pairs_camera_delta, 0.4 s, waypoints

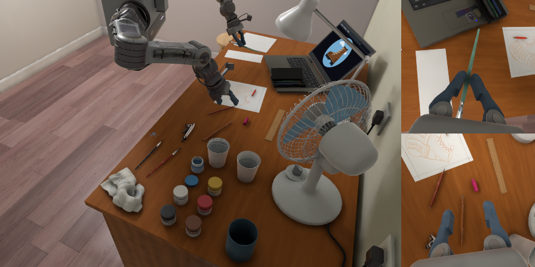R 99 -121 1056, 45 51 73, 82 10 -57, 54. L 207 -452 1426, 44 85 30, -63 52 -57, 6. Base. Camera 749, 1 -73 -68

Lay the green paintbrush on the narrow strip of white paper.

R: position x=+0 y=+1 z=-1 rotation rx=-0.1 ry=+0.0 rz=+0.0 | L: position x=-1 y=+1 z=-1 rotation rx=-0.1 ry=+0.0 rz=+0.1 grip=+1 | base forward=+17 left=+67 turn_left=+3.4
